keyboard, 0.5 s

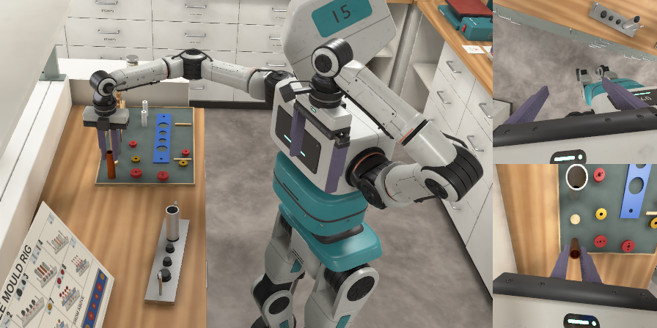R -357 1074 1443, 0 100 0, 100 0 -4, 24. L 192 715 957, 0 100 0, -47 0 88, 128. Base. Camera 1169, 4 60 80, 100 -7 0

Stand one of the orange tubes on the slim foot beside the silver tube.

R> a5 r64 s29 x24
